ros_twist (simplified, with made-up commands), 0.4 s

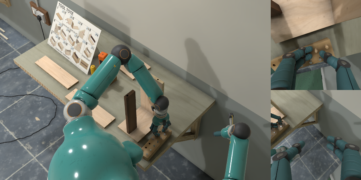R 586 -94 214, 22 49 -85, 91 -42 -1, 60, tips 0 -39 146, 12 38 147, -12 38 147. L 406 163 48, 0 0 -100, 100 -7 0, 18, tips 0 18 145, 12 -16 147, -12 -17 147. Base. Camera -202 -713 1605, 31 58 -76, 86 -50 -3

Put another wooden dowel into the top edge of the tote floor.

right_twist: {linear: {x: 0.000, y: 0.000, z: 0.000}, angular: {x: 0.00, y: 0.00, z: 0.00}}
right_gripper: {position: 0.060}
right_thumb: {thumb_x: 0.000, thumb_y: 0.000, thumb_z: 0.000}
right_index: {index_x: 0.000, index_y: 0.000, index_z: 0.000}
right_middle: {middle_x: 0.000, middle_y: 0.000, middle_z: 0.000}
left_twist: {linear: {x: 0.000, y: 0.000, z: 0.004}, angular: {x: 0.00, y: 0.00, z: 0.00}}
left_gripper: {position: 0.002}
left_thumb: {thumb_x: 0.000, thumb_y: -0.016, thumb_z: 0.000}
left_index: {index_x: 0.000, index_y: 0.016, index_z: 0.000}
left_middle: {middle_x: 0.000, middle_y: 0.015, middle_z: 0.000}
cmd_vel: {linear: {x: 0.000, y: 0.000}, angular: {z: 0.000}}
